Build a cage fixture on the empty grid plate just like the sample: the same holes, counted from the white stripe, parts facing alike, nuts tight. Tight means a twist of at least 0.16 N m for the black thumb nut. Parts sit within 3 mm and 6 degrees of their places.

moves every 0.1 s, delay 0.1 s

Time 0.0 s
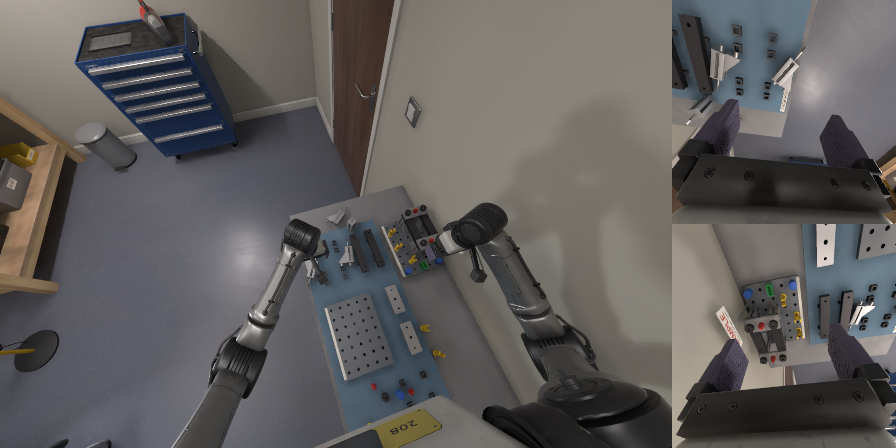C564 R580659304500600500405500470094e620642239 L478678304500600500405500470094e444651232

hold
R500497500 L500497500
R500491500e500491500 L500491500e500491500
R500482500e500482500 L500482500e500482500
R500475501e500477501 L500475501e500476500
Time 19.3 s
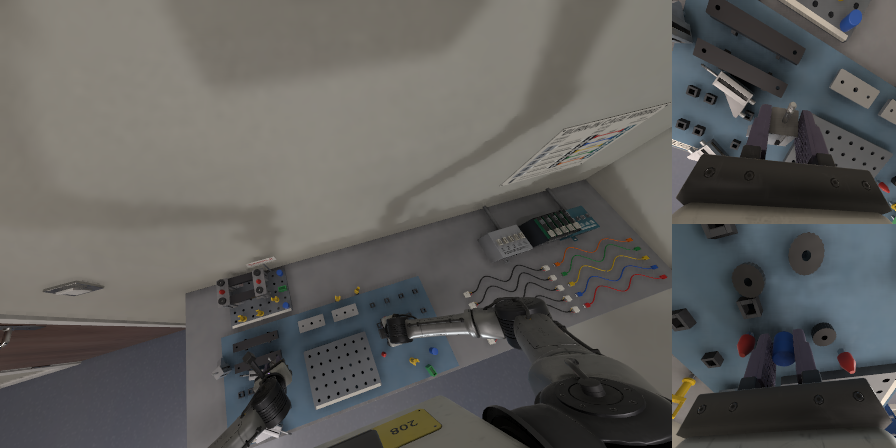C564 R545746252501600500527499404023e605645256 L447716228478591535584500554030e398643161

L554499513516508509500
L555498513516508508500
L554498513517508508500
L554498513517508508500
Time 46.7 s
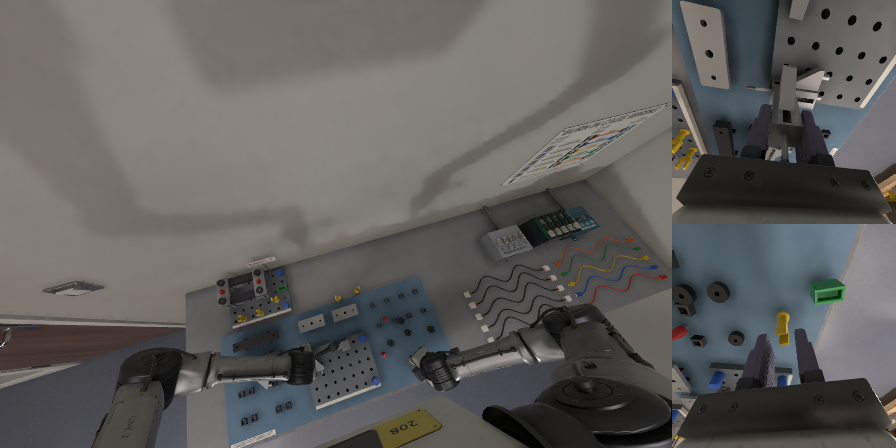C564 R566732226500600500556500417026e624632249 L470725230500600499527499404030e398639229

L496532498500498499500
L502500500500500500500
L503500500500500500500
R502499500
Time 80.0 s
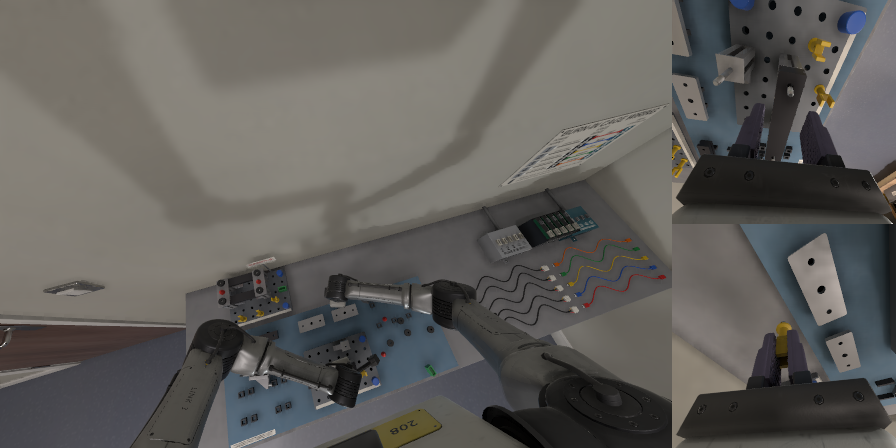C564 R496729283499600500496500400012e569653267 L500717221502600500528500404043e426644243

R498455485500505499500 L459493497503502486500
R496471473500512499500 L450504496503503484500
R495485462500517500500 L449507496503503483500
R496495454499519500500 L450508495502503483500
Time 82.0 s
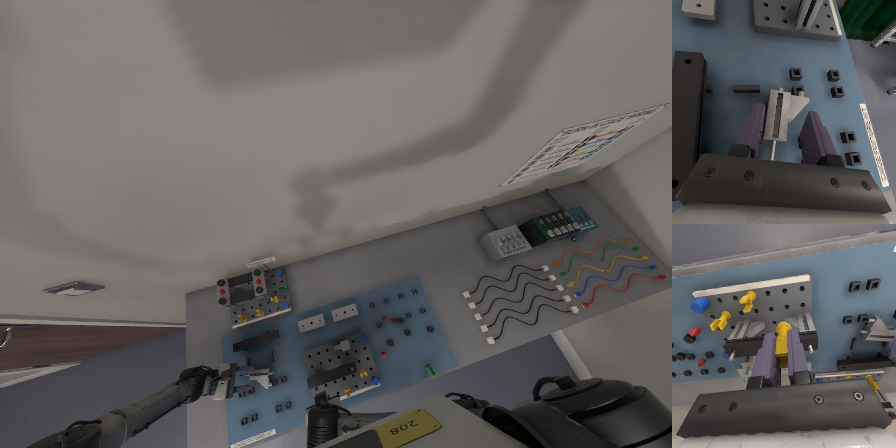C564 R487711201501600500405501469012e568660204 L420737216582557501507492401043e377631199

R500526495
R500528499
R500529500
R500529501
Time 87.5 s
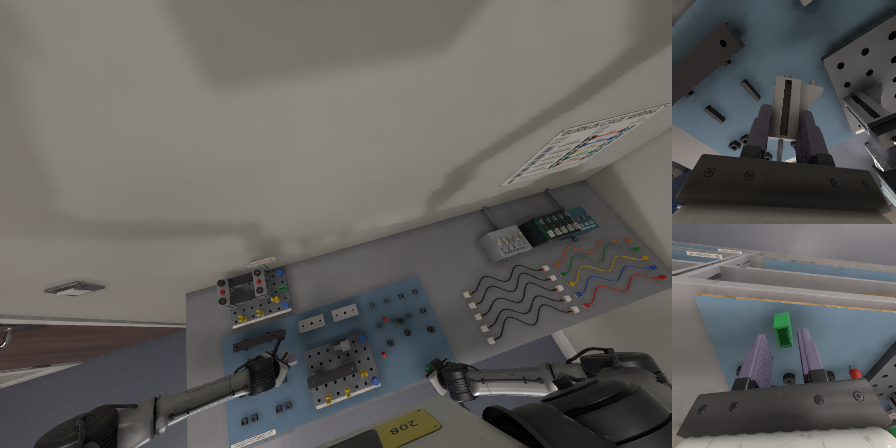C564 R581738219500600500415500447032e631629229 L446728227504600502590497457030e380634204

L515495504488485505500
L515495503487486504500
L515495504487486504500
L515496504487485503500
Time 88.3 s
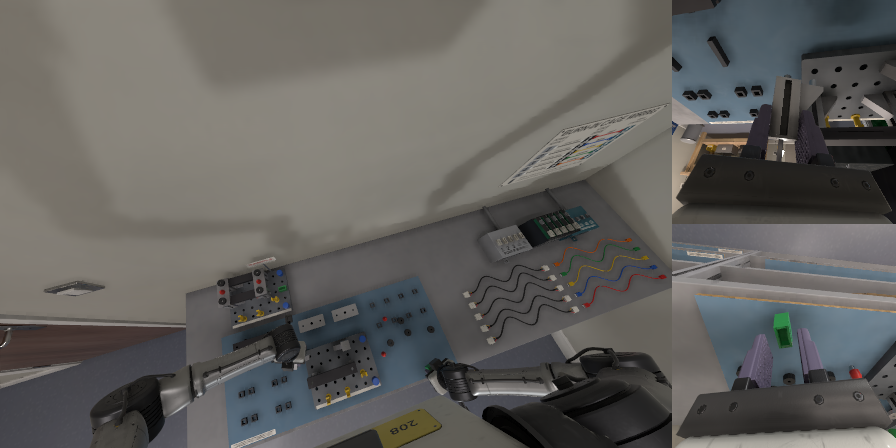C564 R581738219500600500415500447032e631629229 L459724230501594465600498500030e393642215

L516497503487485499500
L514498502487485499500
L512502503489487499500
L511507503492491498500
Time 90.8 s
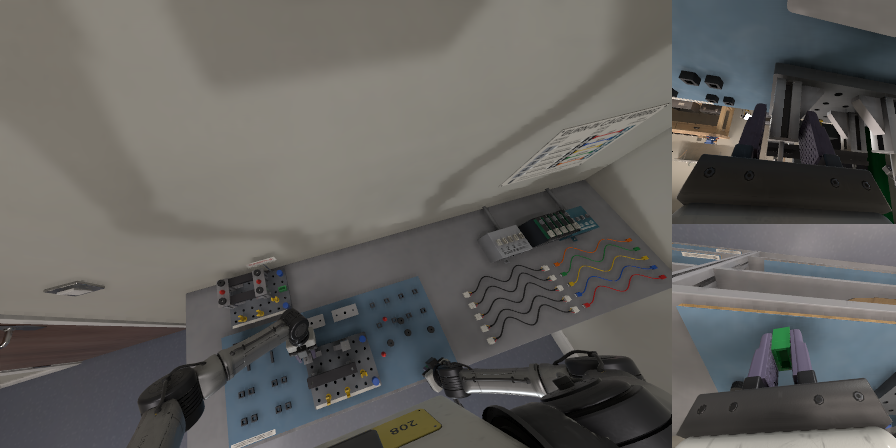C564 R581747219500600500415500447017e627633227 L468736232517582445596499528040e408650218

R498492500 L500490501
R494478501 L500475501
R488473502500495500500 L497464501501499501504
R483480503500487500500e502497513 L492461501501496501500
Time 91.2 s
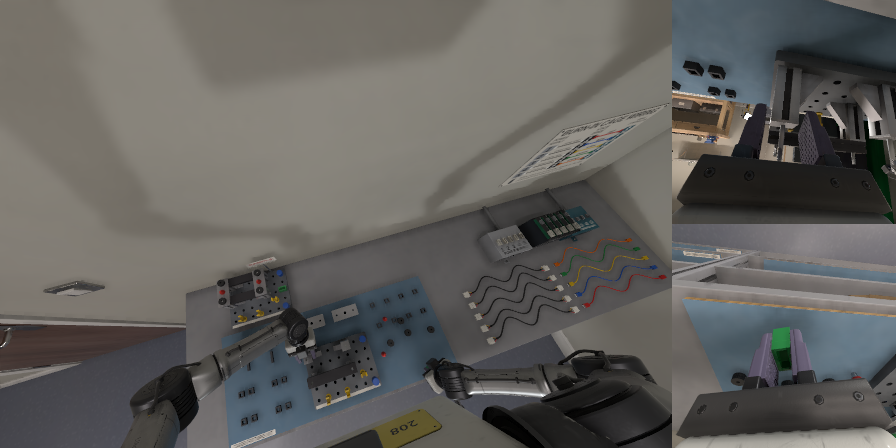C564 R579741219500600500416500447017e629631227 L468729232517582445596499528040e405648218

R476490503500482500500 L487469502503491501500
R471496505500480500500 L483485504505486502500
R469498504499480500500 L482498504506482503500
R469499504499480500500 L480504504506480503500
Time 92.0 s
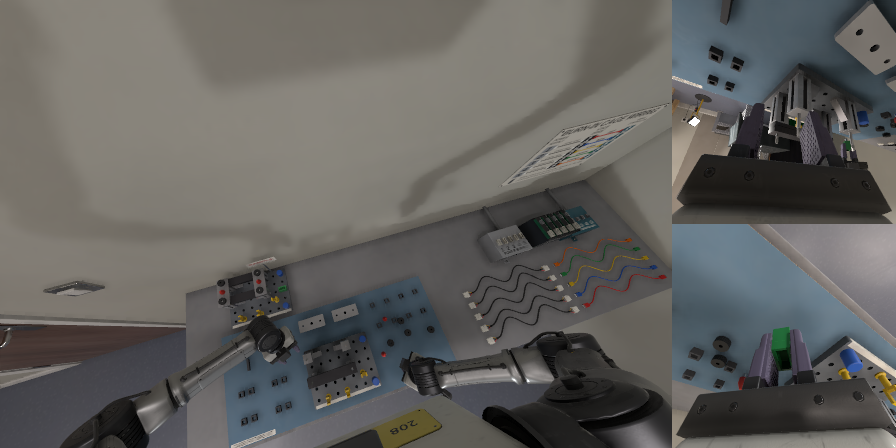C564 R557736223500600500456500410017e620639236 L454721235528590468576500565044e387640205

R469499505500480500500 L478506505505481505500
R470499505500480500500e477513516 L477506504505481506500
R469499504500480500500 L476506504504481507500
R469498505500480500500 L476506505503481507500
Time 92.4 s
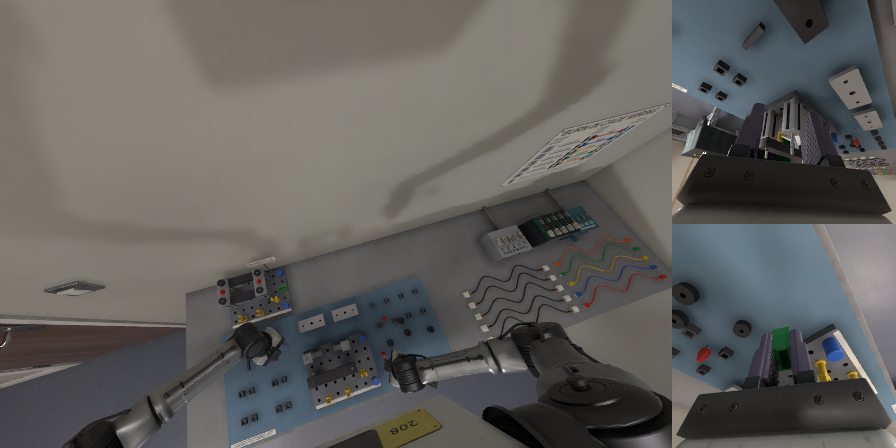C564 R544736225500600500484500401017e612645242 L444724237528594482555500583044e383637198

R469499505500480500500 L476506505503481507500
R469499505500480500500 L477506504503481507500
R472500505500480500500 L476506503503481507500
R477503503500482500500 L475506504502481507500
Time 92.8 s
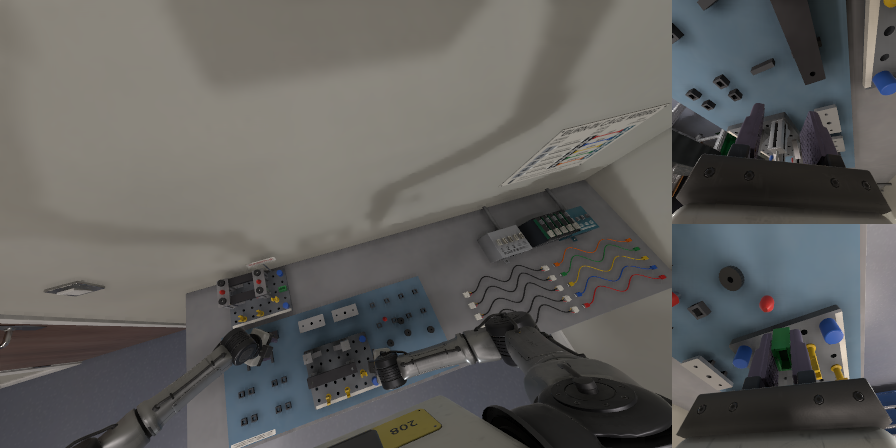C564 R531735227500600500513500401017e601650247 L435727239522597493530501595044e381636192

R483508503500487500500 L476506504501481507500
R489515502 L476506504501481507500
R494515501499498500500 L476506503501481508500
R498508499 L476506502500481508500
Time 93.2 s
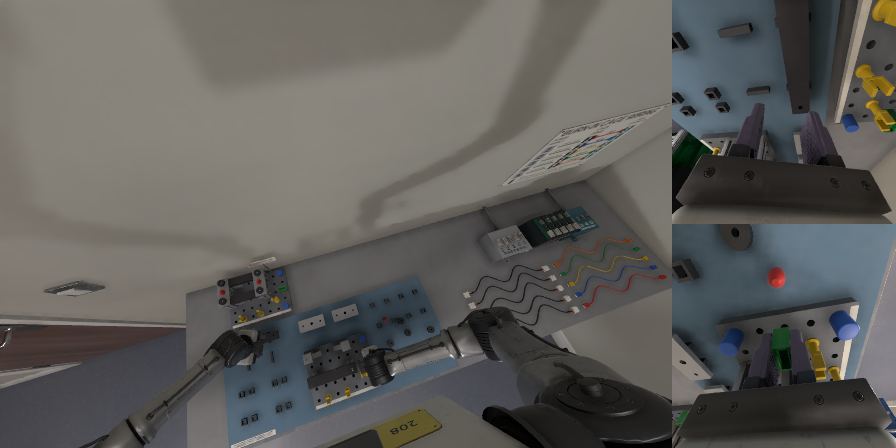C564 R524740228500600500528500404017e593653250 L424729241513599499503500600044e380635188

R500502500500500500500 L478508503499481508500
L481510503499482507500
R500500500 L485515502499486506500
L488523501499492503500
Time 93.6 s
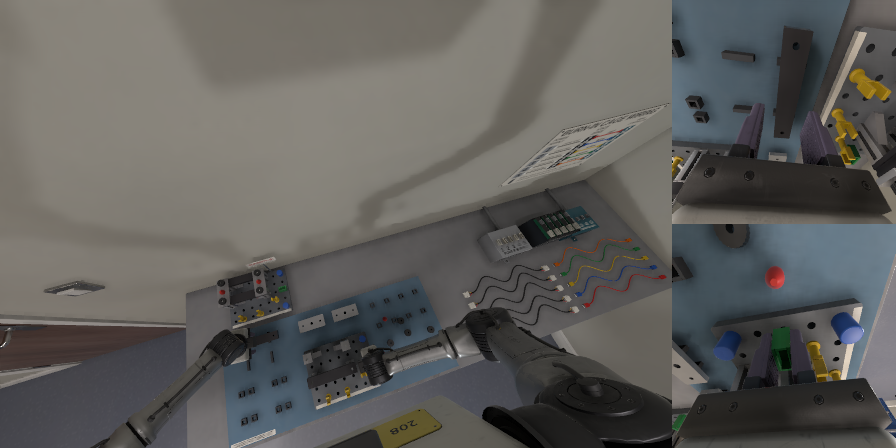C564 R524741228500600500528500404017e591654250 L415733242502600500476500597044e382636186

L493523500
L497513500
hold
hold
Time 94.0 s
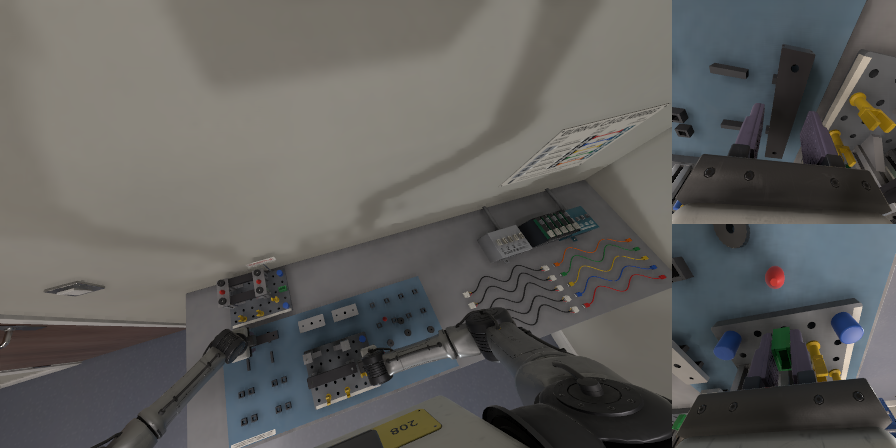C564 R524741228500600500528500404017e591654250 L413740242501600500472501596044e385640188

hold
R500502500501500499500 L500508500
R501505500 L499516500
R501506500501501499500 L500519500
R501506500 L500517500
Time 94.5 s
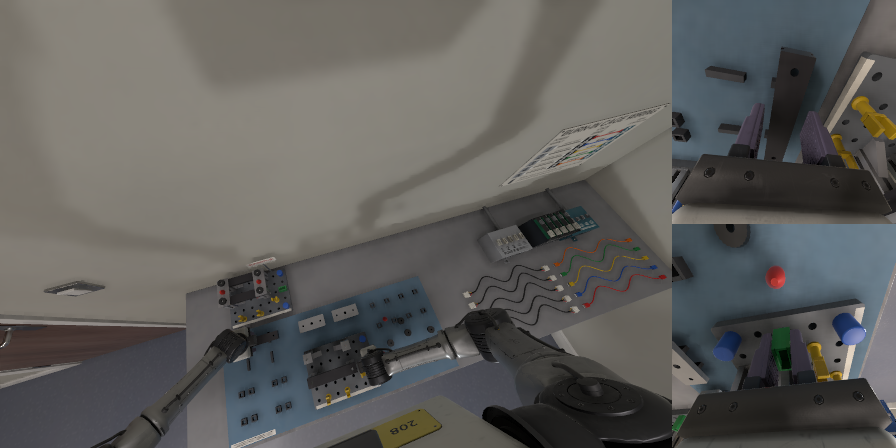C564 R524742228501600501528500404017e591654249 L413743242501600500472501596044e387641189

R499508500 L500510500
R500510500
R500507500 L500500500
hold
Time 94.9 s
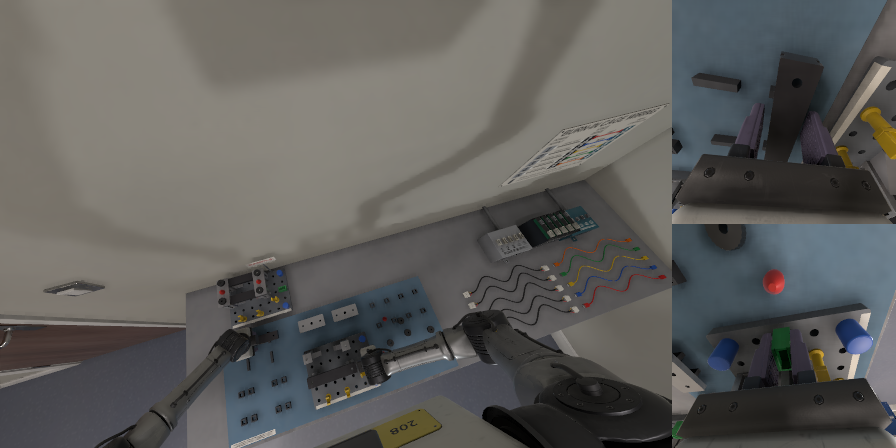C564 R524745228502600501527501404017e589655248 L413748242501600500472501596044e389643190

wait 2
R500502500500500500511 L500500500500500500460
L500500500500500500460
L499500500500500500460
L499500500500500500460
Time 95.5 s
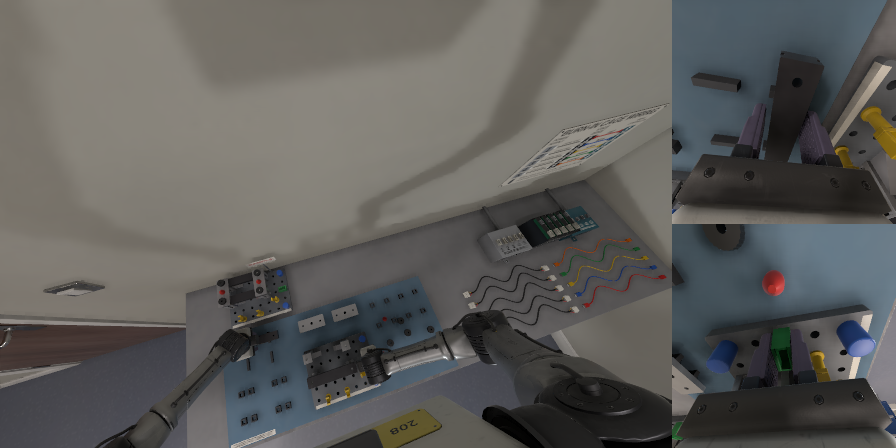C564 R524746228501600501527501404023e589655248 L413748242501600500472501596036e390643190

hold
hold
R501497500 L500497500
R505485502e509495508 L501484500
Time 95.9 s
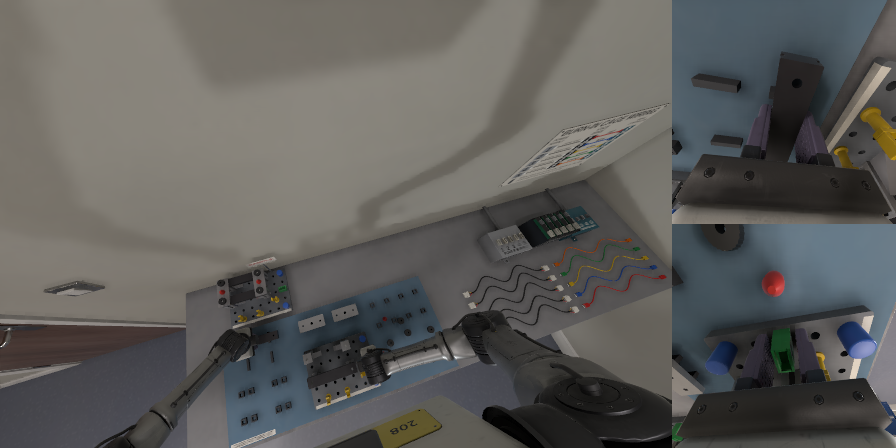C564 R524746228501600501527501404028e589655248 L413748242501600500472501596029e389643190

R513472504500499500500 L504470500
R528468509 L516463498
R542469513500499500500 L532464496
R550471515500499500500 L546470494
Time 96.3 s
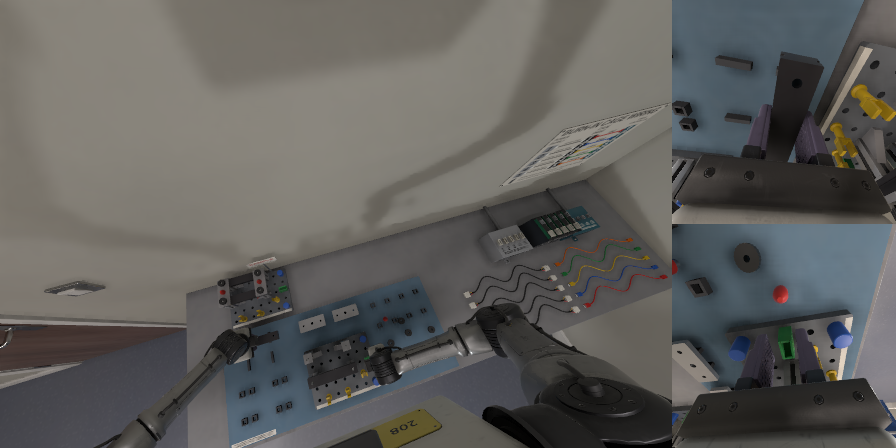C564 R532735230501600501528501404028e597651252 L417736242500600500472500596029e385639187

R550472516500498500500 L551476495
R549472515 L552480494
R551472515499498500500e543456512 L552481494
R550472515e540454510 L553480494
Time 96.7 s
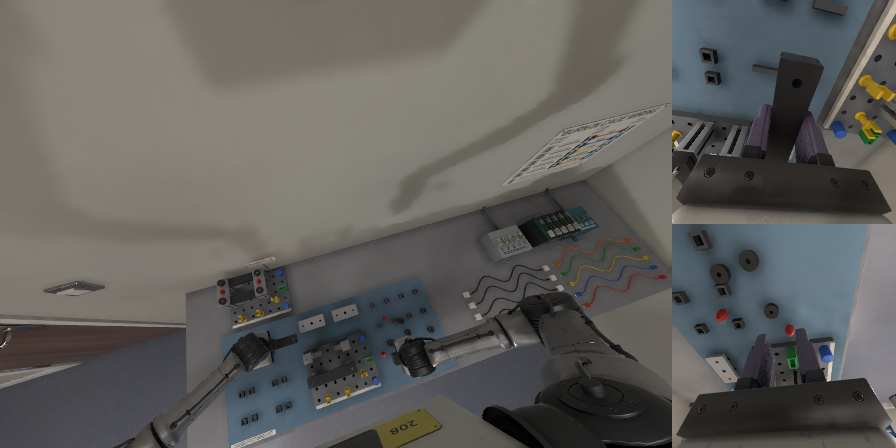C564 R552723236501600501530500405028e616636256 L437725239500600500472500596029e388642184

R548473515500499501500e537453507 L553480494
R540477511500499501500e530459503 L553480493
R531483510500499500500 L553480493
R516491506 L551479494
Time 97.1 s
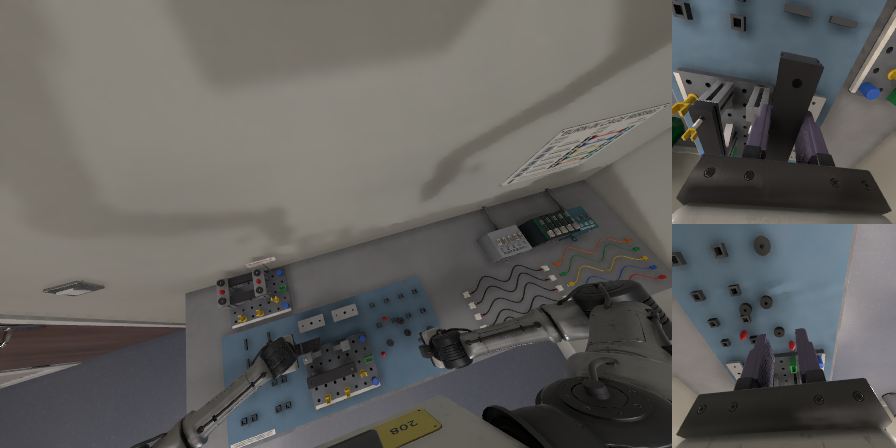C564 R569713241500600500532500405028e631618259 L457718237500600500472500596029e397649185

L549482494
L542492495
L533503496
L519513498
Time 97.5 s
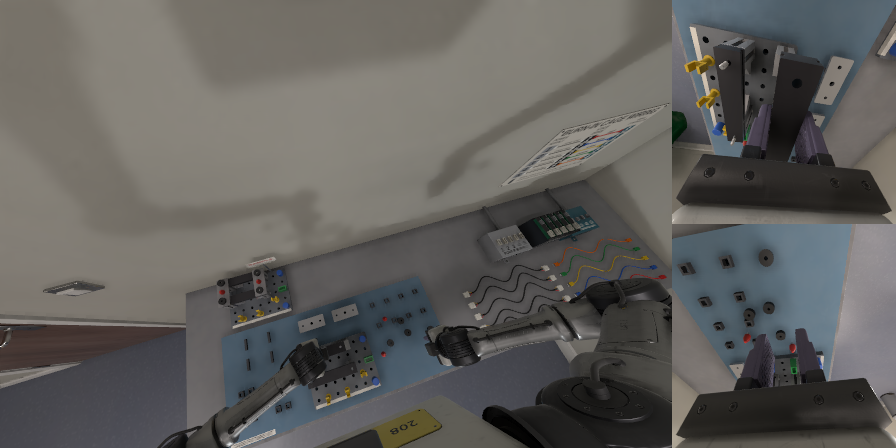C564 R573711242500600500532500405028e634613259 L478712234500600500472500596029e411655187

L508517499
L501513500
hold
L500500500
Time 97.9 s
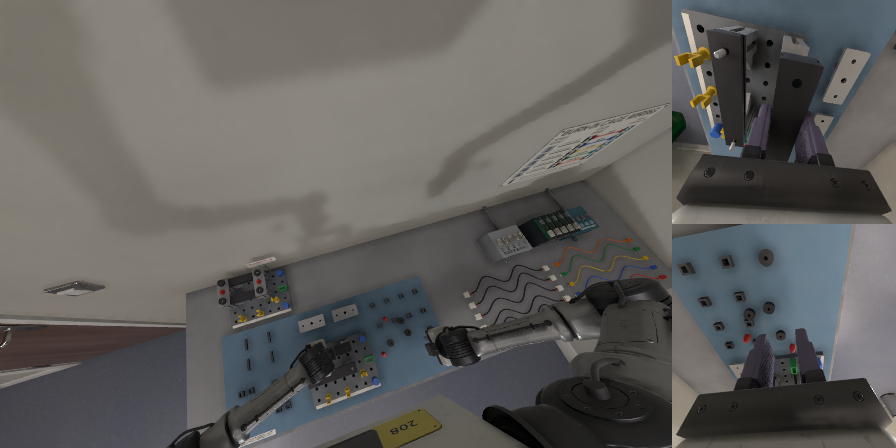C564 R573711242500600500532500405028e634613259 L482718233500600500472500596029e416657187

hold
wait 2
L499502500
L499505500501500500500
L499507500
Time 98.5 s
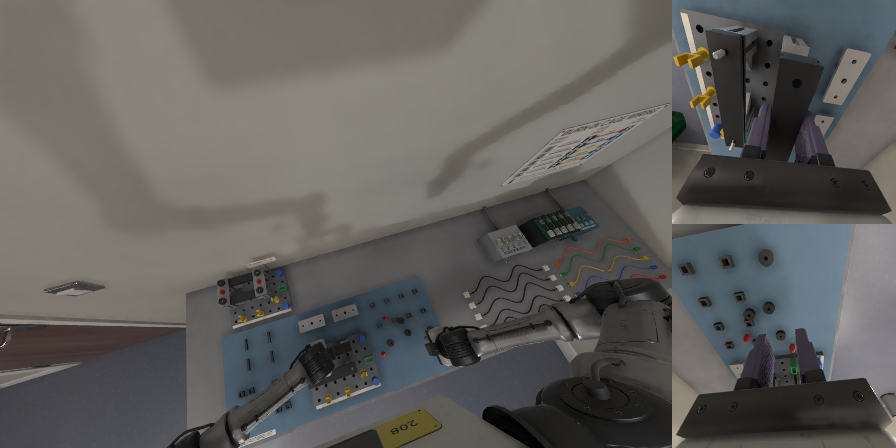C564 R573711242500600500532500405028e634613259 L481718233500600500472500596029e416657187

L500506500
L500508500
L500512500
L500515500
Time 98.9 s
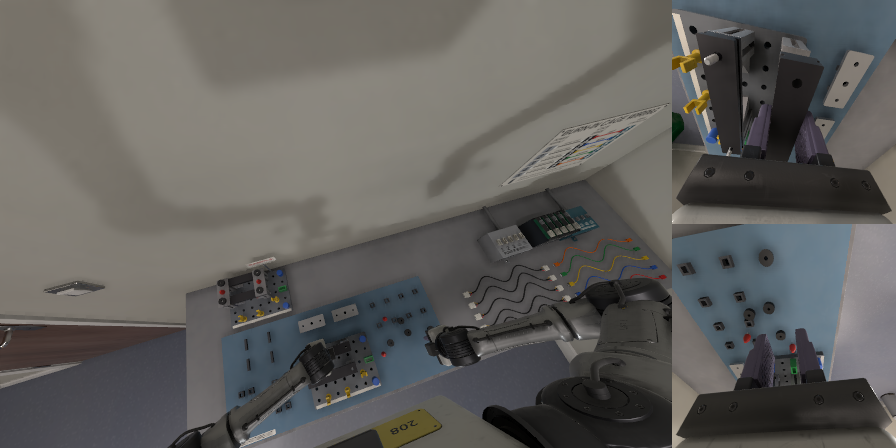C564 R573711242500600500532500405028e634613259 L481722233500600500472500596029e416658187

L500515500
L500514500
L500513500
L500508500
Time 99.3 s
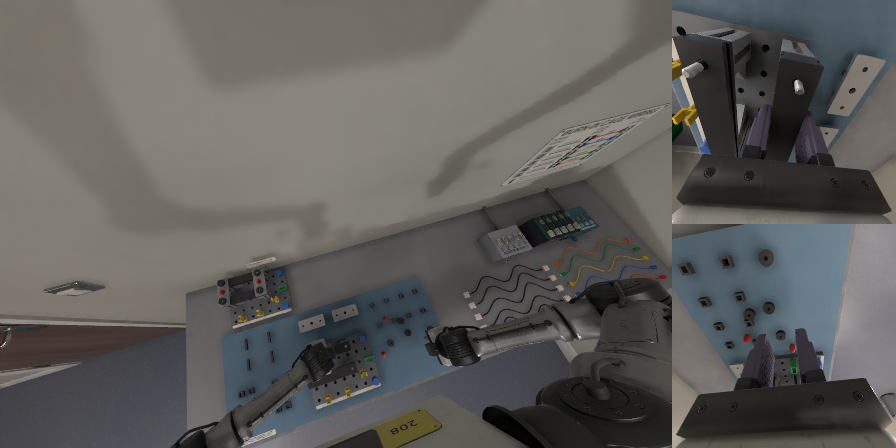C564 R573711242500600500532500405028e634613259 L481728233500600500472500596029e418658188

hold
hold
L500501500500500500511
hold
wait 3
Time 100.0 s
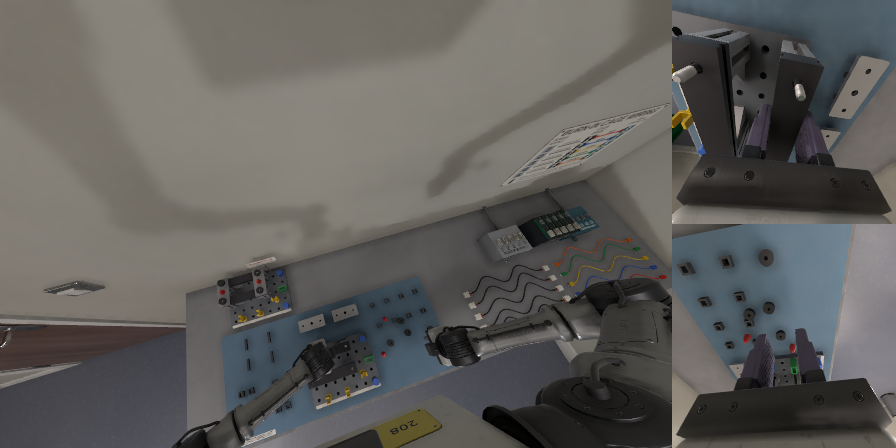C564 R573711242500600500532500405028e634613259 L481729233500600500472500596032e418658188

hold
L500491500
L500475500
L496470509500500500518
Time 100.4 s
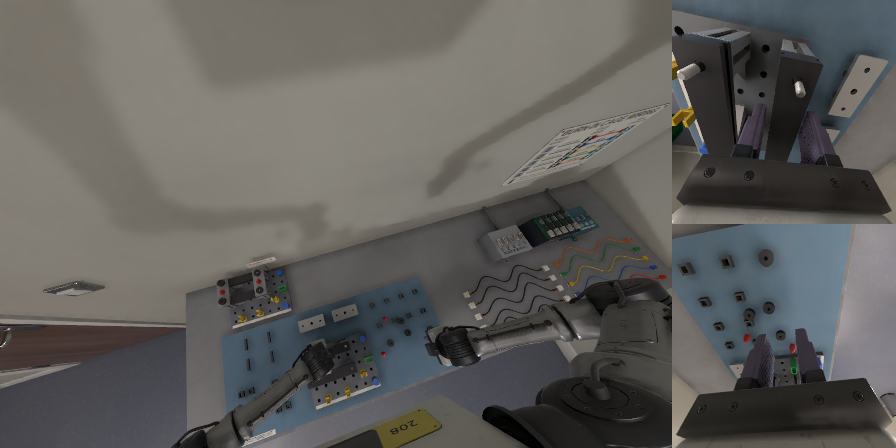C564 R573711242500600500532500405028e634613259 L482727233501600500472500596040e418658188

L489478523
L483495537
L480512544
L480527544
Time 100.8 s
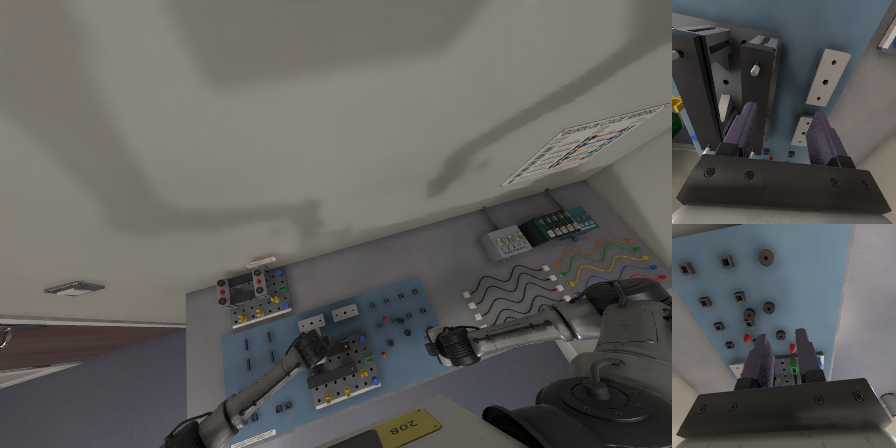C564 R573711242500600500532500405028e634613259 L477721244500600500472500596058e415657192

L482535540
L486538529
L493536515500500500500
L498527504
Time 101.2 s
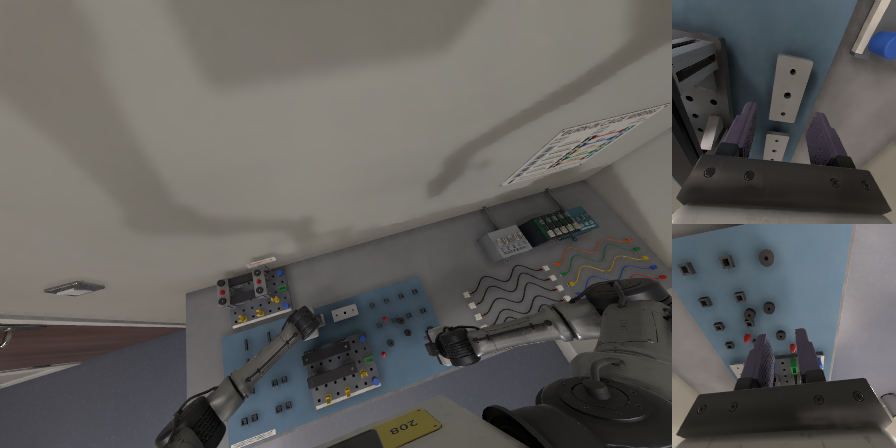C564 R573711242500600500532500405028e634613259 L470735259500600500472500596058e418657203

L500513500
L500503500
hold
L500500499
hold
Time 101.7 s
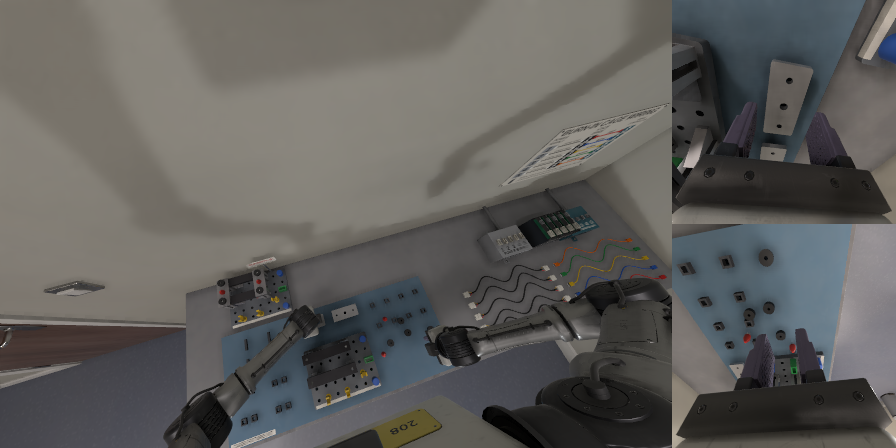C564 R573711242500600500532500405028e634613259 L470740259500600500472500596058e421658205

L500501500
L500508500
L500516499
L500519499
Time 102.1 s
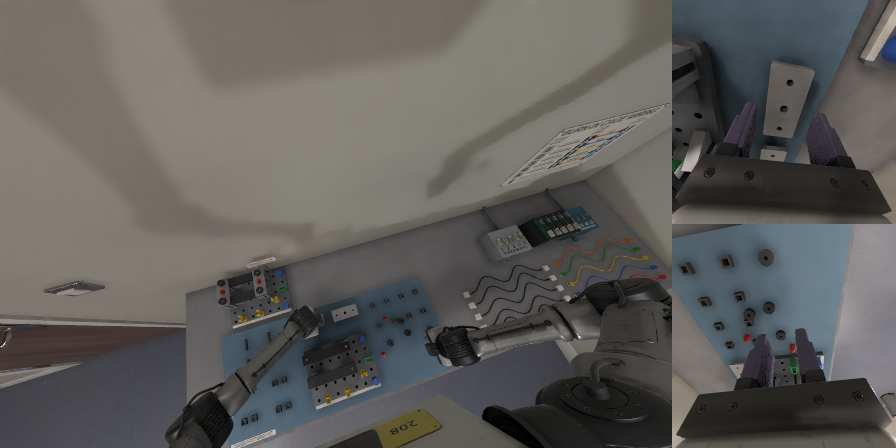C564 R573711242500600500532500405028e634613259 L470743259500600500472500596058e421658205

L500517499
L500510500
hold
hold
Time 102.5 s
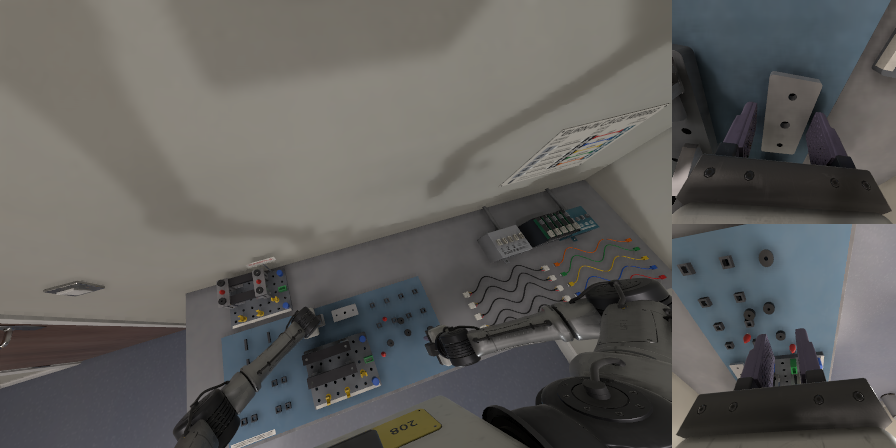C564 R573711242500600500532500405028e634613259 L470748259500600500472500596058e424659206

L500500500500500500460
L500500500500500500460
L500500500500500500460
L500500500500500500460
L500500500500500500460
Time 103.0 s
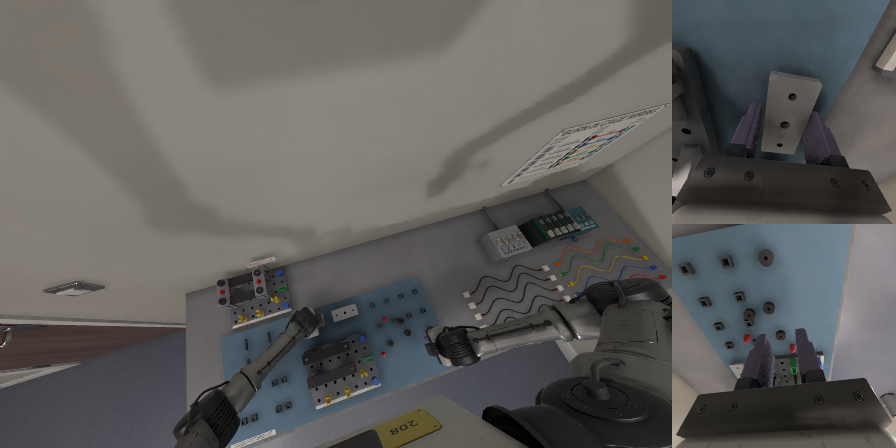C564 R573711242500600500532500405028e634613259 L470748259500600500472500596045e424659206

L500500500500500500490
R499498500500500500530 L500498500500500500490
R492492503 L500484500500500500490
R482488507 L500467499
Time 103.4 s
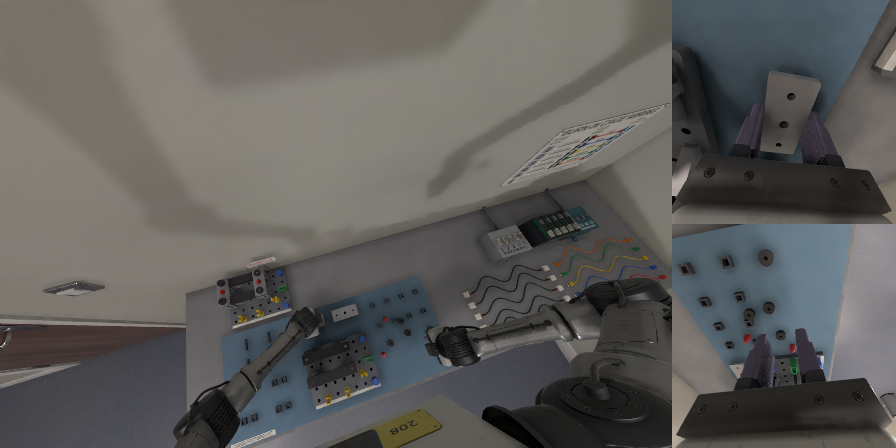C564 R573711242500600500532500405028e634613259 L470748259500600500472500596043e424659206

R467498512 L499453497
R456514516500501500500 L500449494499499500500
R450523518 L500460491499492500500
R450524519500501500500 L500476490500484500500
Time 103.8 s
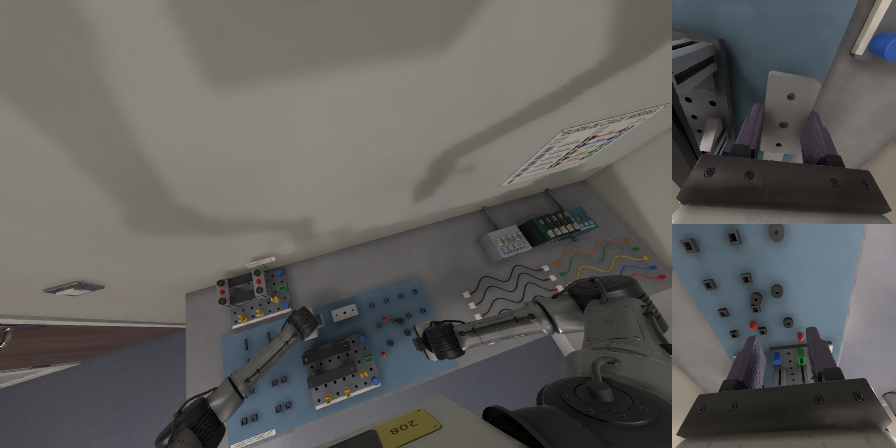C564 R561711247500600500532500405054e628620263 L470731257500600500472500596043e416657202

R451523518 L501486487500480500500
R451523518500501500500 L501488485500479500500
R450523518 L501489484500479500500
R451523518500501500500 L501489484500480500500
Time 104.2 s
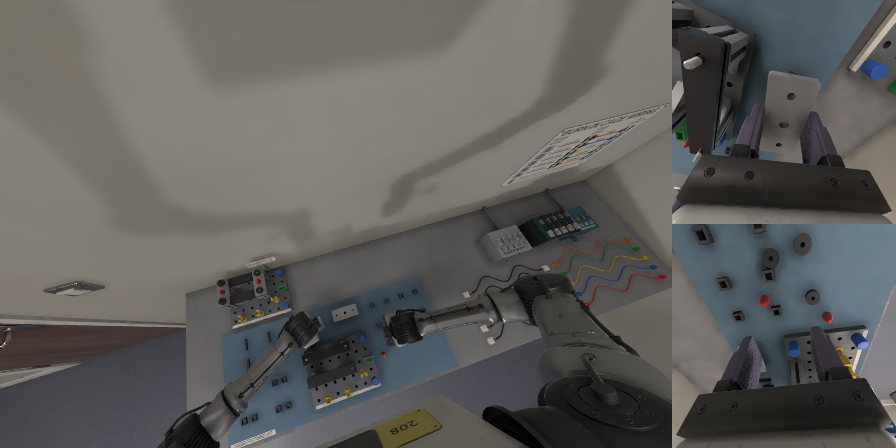C564 R541721255500600500530500405058e611635267 L470723252501600500448500585043e416657194

R451523518e452522509 L501489484499480500500
R451523518500501500500e451519508 L501489484500479500500
R451522519e450517505 L501489483500479500500
R453522517500501500500e451515502 L501490482500480501500
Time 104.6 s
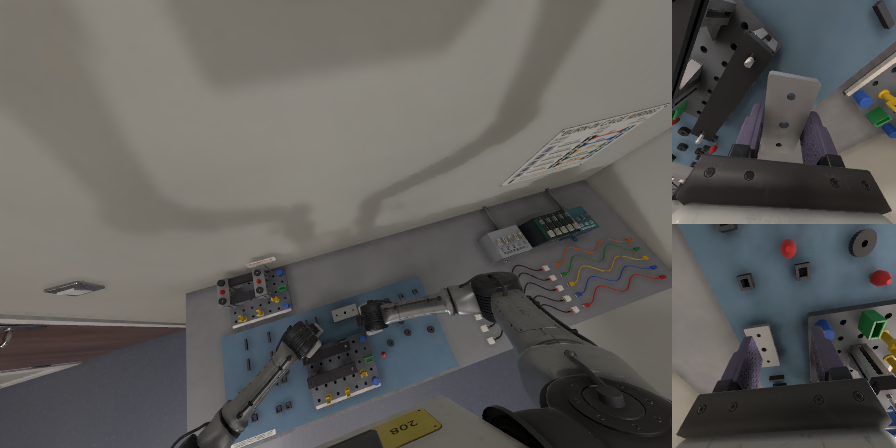C564 R520731262500600500529500404058e591645271 L471718246501600500425501566043e418658185

R461521514e457511500 L501490483500480501500
R473519510 L502489484500480500500
R488512505 L501489483500480500500
L501489483500480500500
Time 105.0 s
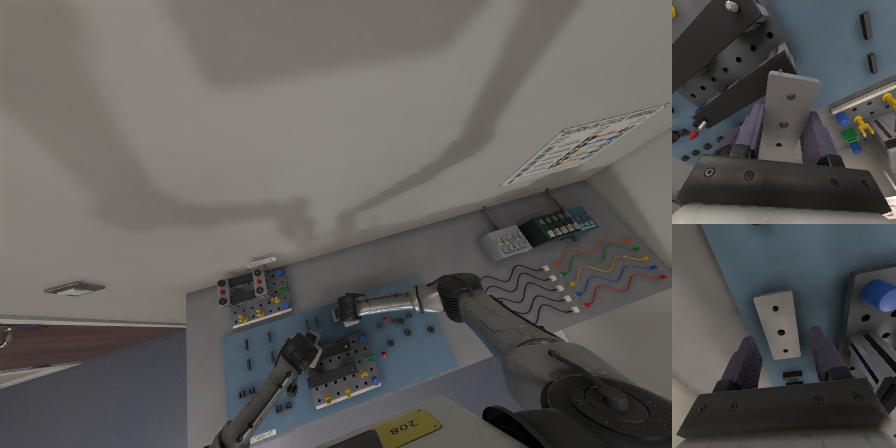C564 R504740268501600500529499404058e573650271 L471714238500600500409500542043e421658175

R501500500 L502489483500480500500
L502489484500479500500
L501490484500479500500
L501490484500480500500
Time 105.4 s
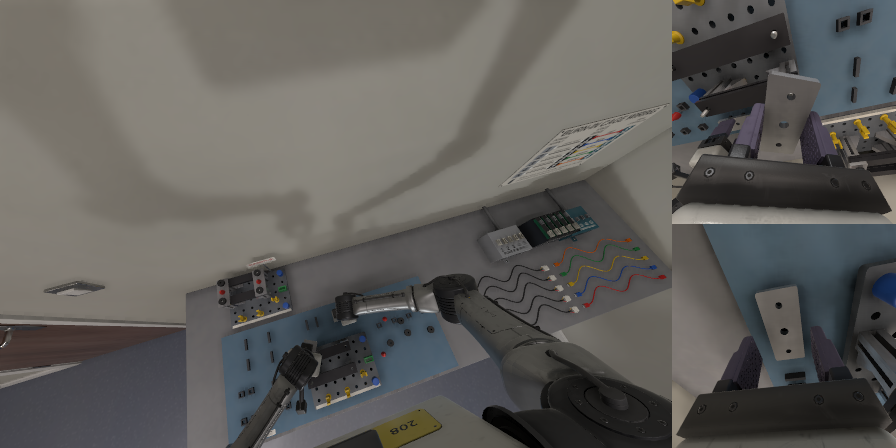C564 R503741269500600500529500404058e572650271 L471710231500600500401500513043e425656164

L501492484500480500500
L501495486499481500500
L501500488499483500500e509495484
L501505490500487500500
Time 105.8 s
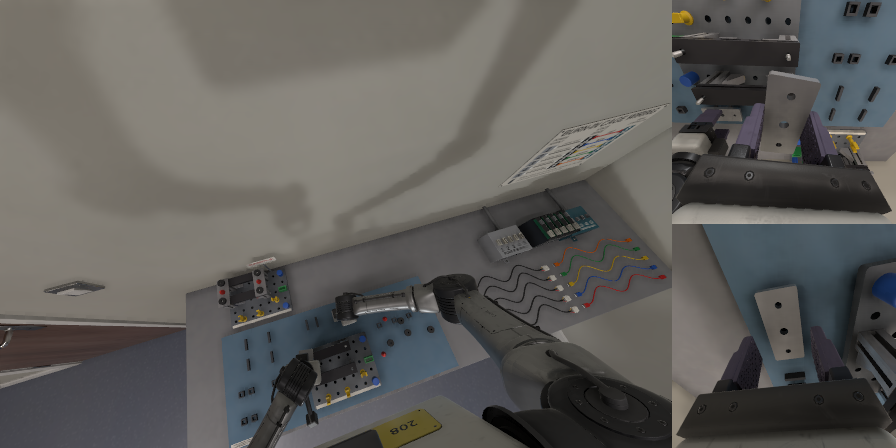C564 R503741269500600500529500404058e572650271 L472706225500600500401500484043e430654155

L500515492500493500500
L500523495
L500526498
L500522500
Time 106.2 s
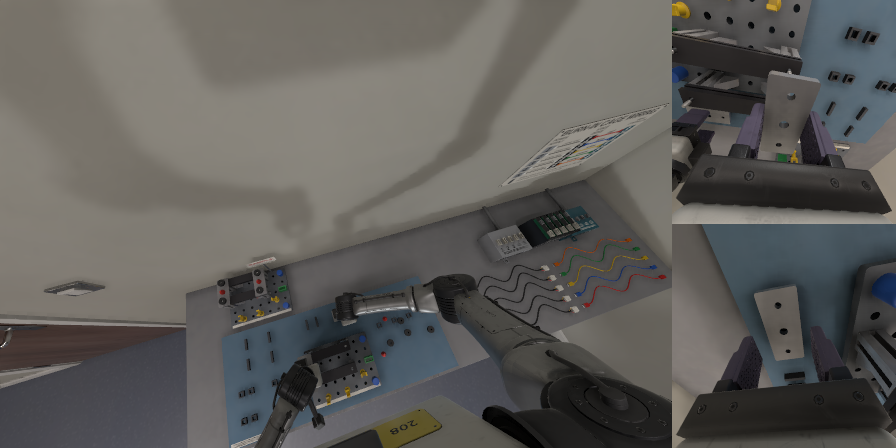C564 R503741269500600500529500404058e572650271 L472712222501600499404500472043e432653151

L500513500
L500505500
hold
hold
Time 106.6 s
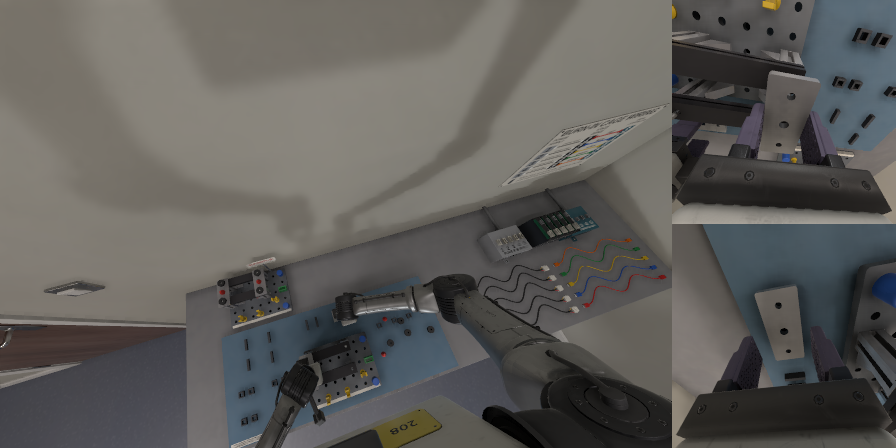C564 R503741269500600500529500404058e572650270 L472718222501600499404500472043e433653152

hold
R500508500 L499502500501499501500
R501516500 L499505500
R500519499 L499506500501500501500
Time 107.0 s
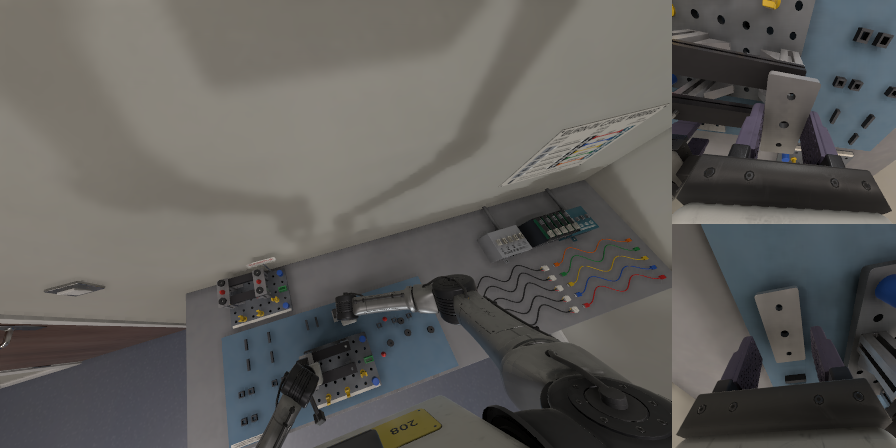C564 R503743269501600500529500404058e571651270 L472719222500600500404500472043e433653152

R500517499 L500505501
R500510500 L500507500
L500509500
R500500501 L500510500
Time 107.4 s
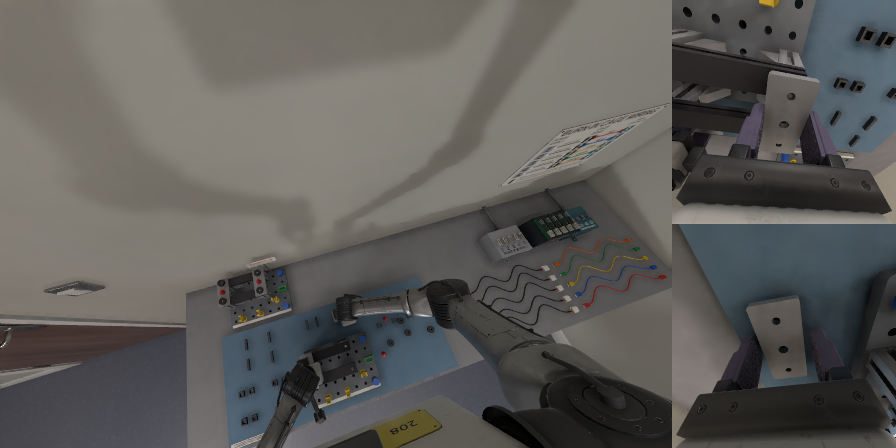C564 R503749269500600500529500404058e568652268 L472722221499600501404500472043e433654153

L500509500
L500506500
hold
hold
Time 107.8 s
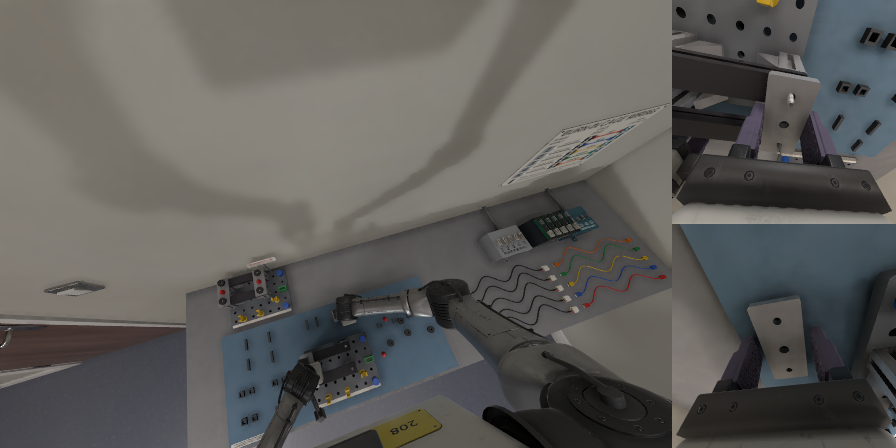C564 R503749269500600500529500404058e568652268 L472725222500600501404500472043e434654153

hold
R500500500500501500460 L500501500500500500511
R500500500500501500460
R500500500500500500460
R500500500500500500460
